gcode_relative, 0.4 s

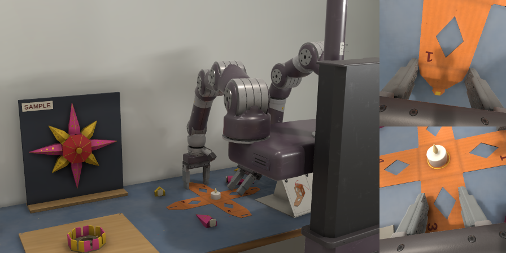R 410 -30 20, 0 71 -70, 100 0 0, 50. L 549 60 12, 2 0 -100, 0 100 0, 77. Base. Camera -966 950 655, 85 -48 -23, -50 -87 0

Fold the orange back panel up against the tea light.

T1 G91 G1 X0.3 Y0.0 Z-0.3 A0.0 B0.0 C0.0 S50.3
T2 G91 G1 X-7.5 Y0.0 Z37.1 A0.0 B0.5 C0.0 S71.7
